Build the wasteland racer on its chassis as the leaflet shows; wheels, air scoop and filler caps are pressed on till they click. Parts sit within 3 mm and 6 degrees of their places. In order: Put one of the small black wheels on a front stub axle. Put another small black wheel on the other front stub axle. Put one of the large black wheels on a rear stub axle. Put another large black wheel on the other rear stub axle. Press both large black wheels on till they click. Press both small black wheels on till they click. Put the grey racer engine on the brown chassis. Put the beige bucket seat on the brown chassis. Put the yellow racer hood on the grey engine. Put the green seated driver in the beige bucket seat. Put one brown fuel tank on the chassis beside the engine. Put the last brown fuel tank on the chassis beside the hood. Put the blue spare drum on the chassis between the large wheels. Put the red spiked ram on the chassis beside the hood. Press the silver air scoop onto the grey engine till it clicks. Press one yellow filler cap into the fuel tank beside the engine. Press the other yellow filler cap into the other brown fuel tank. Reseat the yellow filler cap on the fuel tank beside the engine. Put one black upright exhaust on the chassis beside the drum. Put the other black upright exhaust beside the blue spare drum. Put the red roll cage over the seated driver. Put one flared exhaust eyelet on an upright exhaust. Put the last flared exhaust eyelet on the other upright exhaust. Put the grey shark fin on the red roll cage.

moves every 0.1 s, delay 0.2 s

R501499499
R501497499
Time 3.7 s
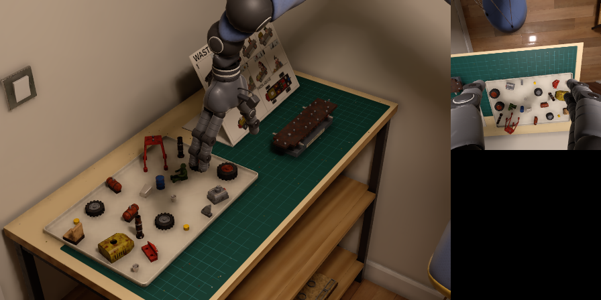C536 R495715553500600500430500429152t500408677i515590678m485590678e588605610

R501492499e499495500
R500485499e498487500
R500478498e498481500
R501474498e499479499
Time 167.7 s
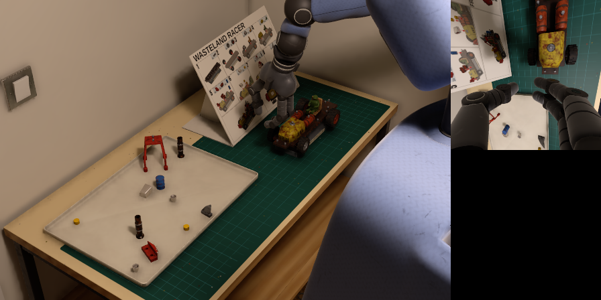C536 R520750634480596517570526433028t500474676i515525678m485524678e642633599

R447504474496505495500e432499503
R447505473496504496500
R447506474496504496500
R447507475496504496500
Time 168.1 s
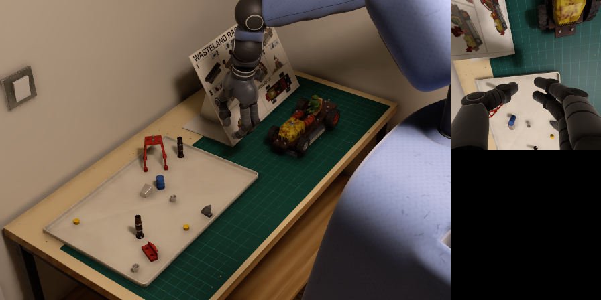C536 R497752624488599511567516427028t500474676i515525678m485524678e613632603

R447509475496504496500
R448511475497504496500e436510488
R449513475497504496500e437512485
R450515475497504497500e437516482
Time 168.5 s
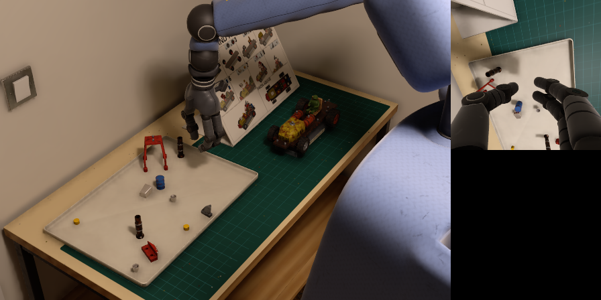C536 R475756613494600505563508423028t500474676i515525678m485524678e586635601

R453518477498503498500e443520481
R460520480498502498500e450520481
R474519486
R487516492
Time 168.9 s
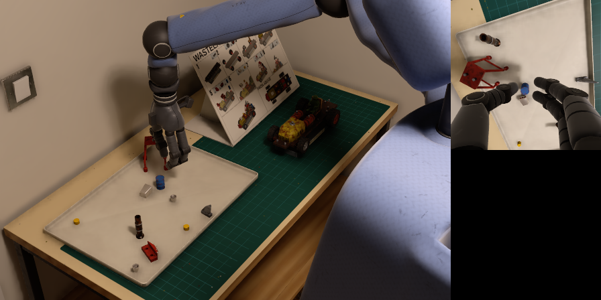C536 R454764604500600501559501419028t500474676i515525678m485524678e559640594

R496509497
R499503498
hold
R499499498
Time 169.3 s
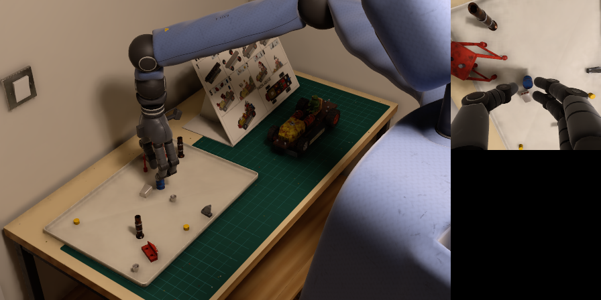C536 R449770602500600500559500419028t500474676i515525678m485524678e550645590

hold
hold
hold
R501503499m500499500
R501508499t500503499i500498499m500497499
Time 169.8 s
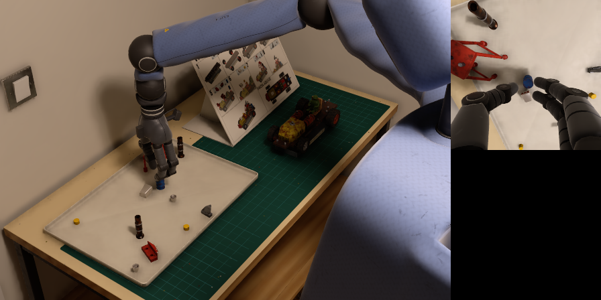C536 R448770601500600500559500419028t500474676i515525678m485524678e550646590

R501512498t500501500i500498500m500499500
R500512498t500504499i500497499m500497499
R500511498t500507498i500495499m500494498
R500508499t500499500i500501500m500501500
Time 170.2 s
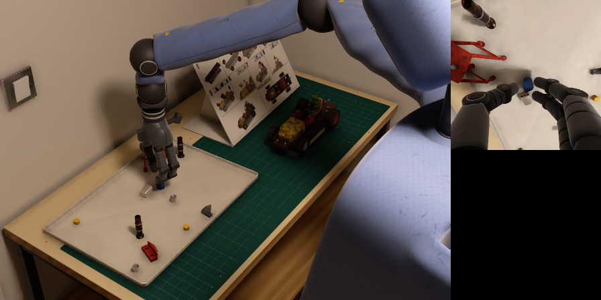C536 R449775601500600500559500419025t500476676i515523677m485523678e550649590

R500504499t500498501i500501501m500502501
hold
hold
hold
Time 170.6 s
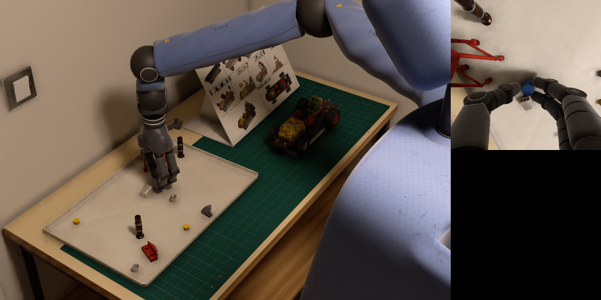C536 R449778602500600500559500419022t500477676i515522677m485522677e549650590

Rt500504500i500496500m500496500
R500499499i500495500m500495500
Rt500505500i500495500m500495500
R500499498t500505500i500495500m500495500
R500499498i500495500m500495500
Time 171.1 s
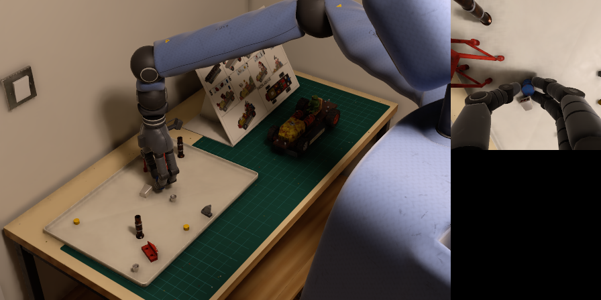C536 R449778602500600500559500419018t500479676i515520678m485520678e549650590

Rt500501499i500499499m500498499
Rt500506497i500496498m500495498
Rt500510496i500493497m500493497
Rt500511496i500492497m500492497
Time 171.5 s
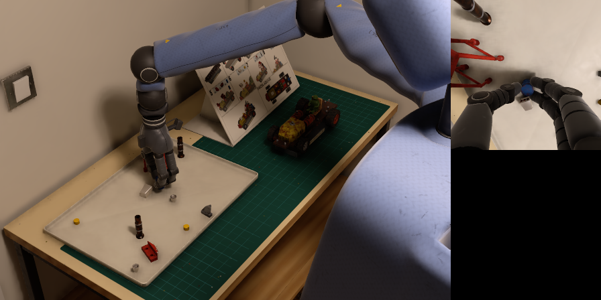C536 R449778601500600500559500419014t500481677i515517678m485517678e549651590

R500497499t500511496i500492497m500491497
R501492499
R504486501501501500500i500492497
R513479507
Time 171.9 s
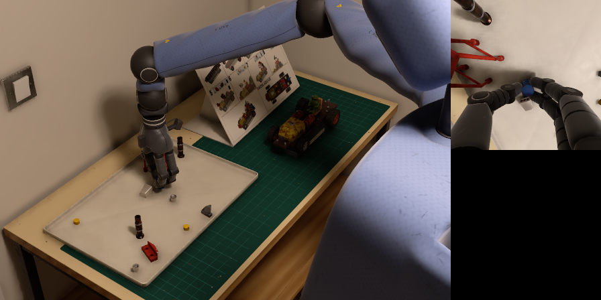C536 R449778602500600500559500419012t500483676i515517678m485517678e549651590

R523474514500501500500
R532472522500502500500
R538474526500502500500e535484513
R541475528500502500500e536484512
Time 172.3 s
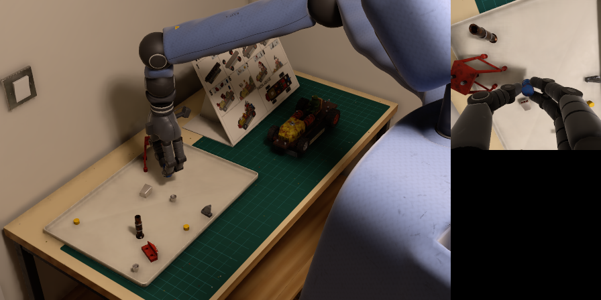C536 R458768608499600501557501418012t500483676i515517677m485517678e560644594

R542477528499502499500e537487511
R542479528499502499500e537491510
R543481529500502499500e535490508
R544482530500503499500
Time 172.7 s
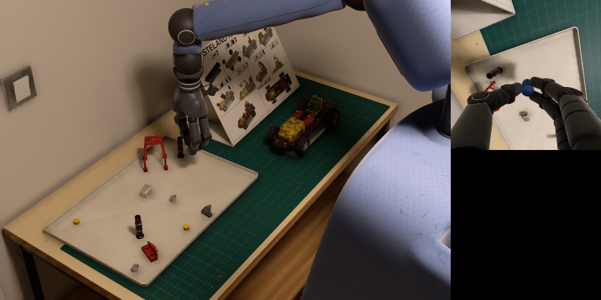C536 R473759618499600501555501416012t500483676i515517677m485517678e573638598

R544482530500503500500
R544484529500502500500
R544484529500502499500
R544485530500502499500e530493502
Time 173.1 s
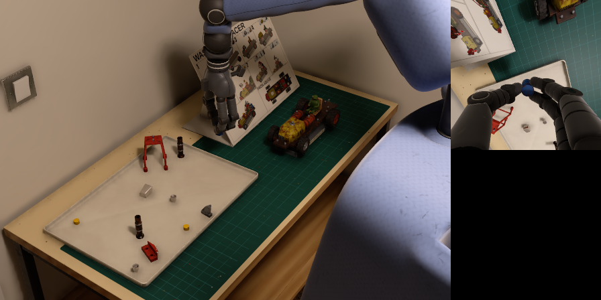C536 R495752633499600501551501414012t500483676i515517677m485517678e595633602

R544487530500503499500e527486500
R544487530e525482498
R545488530500502500500e526489499
R545490530500503500500e526498500
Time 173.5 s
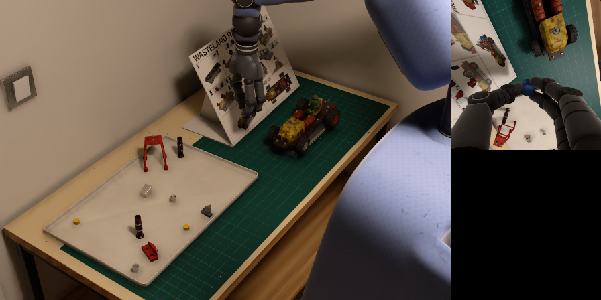C536 R511747645500600500549501413012t500483676i515517677m485517678e606629602

R545491531e524501500
R545493531501502499500e522501499
R545494530501502499500e520502499
R545496530500503499500e519505499
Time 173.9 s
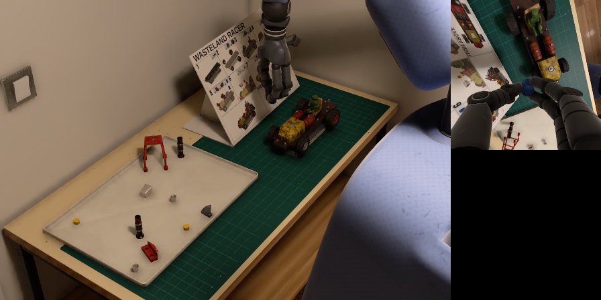C536 R533744660500600500546500411012t500483676i515517677m485517678e621625601

R546498530e515507500
R546502531501502500500e514507500
R545506531501502500500e512509500
R543513529501502499500e507517502
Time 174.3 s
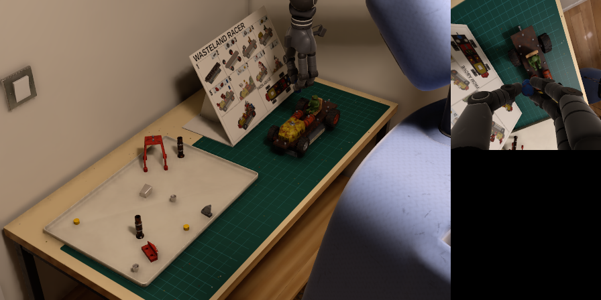C536 R551743671500600500543500410012t500483676i515517677m485517678e628626601

R540519527501502499500
R532527521
R522531514
R511527507501500500500
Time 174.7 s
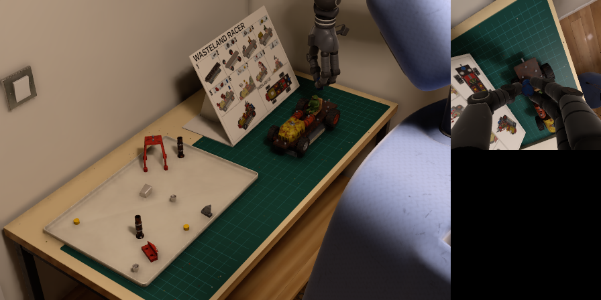C536 R569750684500600500540500409012t500483676i515517677m485517678e634631601

R504518501
R500509498
R499502498
hold
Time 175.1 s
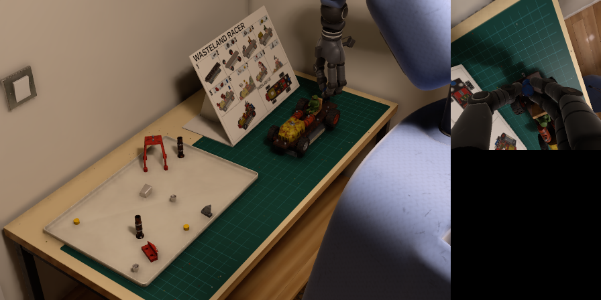C536 R573762687500600500540500409012t500483676i515517677m485517678e634638602

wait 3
R500498498
hold
hold
R499499498498500500500
R499500498496500501500
R499502498
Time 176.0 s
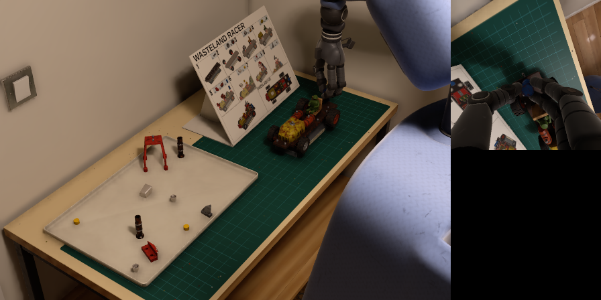C536 R573762687500600501540501409012t500483676i515517677m485517678e634638602

R501504499
R501504499
R500502498
R500500498
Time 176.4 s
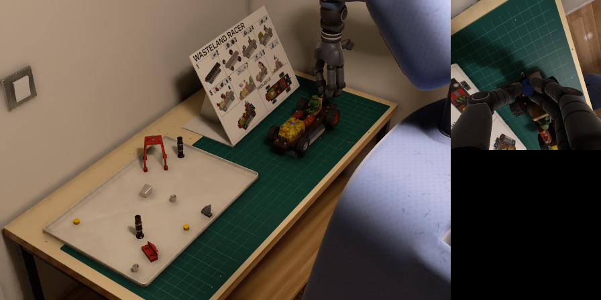C536 R573763687499600497540498409012t500483676i515517677m485517678e631640602

R500500498
Rm500490496
hold
hold
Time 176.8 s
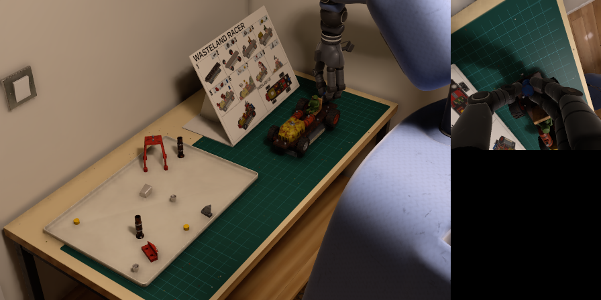C536 R573765687499600497540498409012t500483676i515517677m485517678e631640602

R500498498t500505498i500496499m500495498
Rt500500501i500500501m500500501
Rt500498500i500502500m500502500
Rt500497500i500503500m500503500
Rt500496499i500504499m500504499
R500496498t500492500i500509500m500509500
R499486497t500484500i500516500m500516500
R497474494t500483500i500517500m500517500
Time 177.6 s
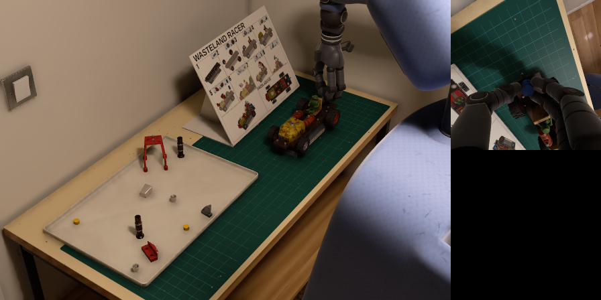C536 R573765687499600497540498409018t500479676i515520678m485520678e631640602

R489463485500499500500t500487500
R481460474500497500500
R473464465501496500500i500503500e504481497
R469473458501496500500e504484497
